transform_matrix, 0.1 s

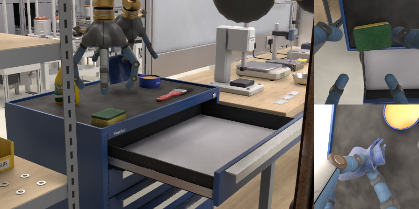R 770 -181 1093, 35 -24 -91, -75 52 -42, 4, tips 0 -12 180, 123 0 175, -4 11 179, -116 0 177. L 533 178 1085, 0 1 -100, 67 -74 -1, 115, tips 0 67 179, 67 0 179, 0 -67 179, -67 0 179. Camera -304 1051 1356, 57 -77 -27, -80 -60 1
right matrix: -0.570 -0.745 0.346 0.770 -0.822 0.518 -0.237 -0.181 -0.002 -0.419 -0.908 1.093; gripper: 0.004; thumb: 0.000 -0.012 0.180; index: 0.123 0.000 0.175; middle: -0.004 0.011 0.179; ring: -0.116 0.000 0.177
left matrix: 0.740 0.673 -0.003 0.533 0.673 -0.740 0.007 0.178 0.002 -0.007 -1.000 1.085; gripper: 0.115; thumb: 0.000 0.067 0.179; index: 0.067 0.000 0.179; middle: 0.000 -0.067 0.179; ring: -0.067 0.000 0.179

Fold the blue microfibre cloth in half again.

right matrix: -0.572 -0.744 0.346 0.770 -0.820 0.520 -0.238 -0.181 -0.003 -0.420 -0.907 1.092; gripper: 0.000; thumb: 0.000 0.020 0.156; index: 0.129 0.000 0.170; middle: 0.000 -0.031 0.144; ring: -0.115 0.000 0.177
left matrix: 0.740 0.673 -0.003 0.533 0.673 -0.740 0.006 0.179 0.002 -0.007 -1.000 1.085; ring: -0.068 0.000 0.179
